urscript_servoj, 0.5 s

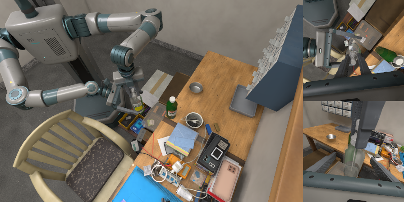R joints 79 -16 -96 80 -149 33 -124, 543 469 145, 31 85 -42, 94 -34 0, 128. L joints 109 68 -96 104 -80 100 -143, 540 459 229, 0 0 -100, -1 100 0, 30. Torso joints 613. Camera 998 509 884, -51 4 -86, 20 98 -7
servoj([1.3824, -0.2800, -1.6728, 1.3881, -2.5957, 0.5699, -2.1650]) # right
rq_move(0) # right
servoj([1.9048, 1.1906, -1.6695, 1.8150, -1.4039, 1.7438, -2.4957]) # left
rq_move(195) # left
set_torso([0.613])

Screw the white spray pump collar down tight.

servoj([1.3875, -0.2383, -1.6595, 1.4695, -2.6111, 0.6097, -2.1474]) # right
servoj([1.8898, 1.1997, -1.6659, 1.6656, -1.4414, 1.7599, -2.6102]) # left
rq_move(213) # left
